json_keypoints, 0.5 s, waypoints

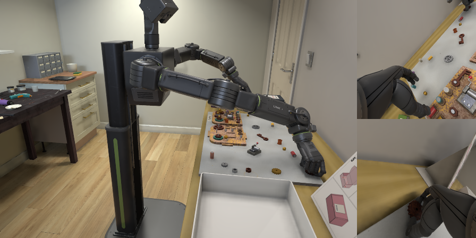R 692 -280 829, 0 0 -100, 42 -91 0, 20, tips 13 16 90, 14 61 91, 5 37 60, -8 34 53, -18 33 48. L 481 281 948, 0 0 -100, -99 17 0, 58, tips 13 -4 105, 20 -75 106, 5 -75 106, -8 -33 55, -18 -33 49. Base. Camera 348 -1101 1314, -15 93 -35, 99 16 0
{"right": {"points": [691.8, -280.1, 948.6, 683.8, -262.0, 828.5, 700.8, -298.6, 828.7], "thumb": [13.0, 15.9, 90.4], "index": [13.8, 61.1, 90.8], "middle": [5.1, 36.6, 59.8], "ring": [-8.3, 34.0, 53.2], "little": [-17.5, 32.7, 48.2]}, "left": {"points": [481.8, 280.7, 1068.0, 442.6, 287.5, 948.2, 519.9, 274.0, 947.8], "thumb": [12.9, -3.7, 104.7], "index": [19.9, -74.6, 105.6], "middle": [5.3, -74.9, 105.7], "ring": [-8.4, -33.5, 55.0], "little": [-18.3, -33.3, 49.4]}, "base": [0.0, 0.0, 0.000]}

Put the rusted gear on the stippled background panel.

{"right": {"points": [672.4, -263.7, 979.1, 666.3, -253.1, 859.1, 678.9, -274.9, 859.2], "thumb": [14.0, 23.9, 88.3], "index": [14.8, 53.5, 88.9], "middle": [5.1, 36.7, 55.1], "ring": [-8.2, 33.8, 49.6], "little": [-17.2, 32.7, 45.1]}, "left": {"points": [481.9, 280.8, 1067.9, 443.0, 287.6, 948.1, 519.7, 274.2, 947.7], "thumb": [13.0, -3.8, 104.8], "index": [20.6, -75.1, 105.5], "ring": [-8.5, -33.5, 55.1], "little": [-17.6, -33.0, 48.9]}}
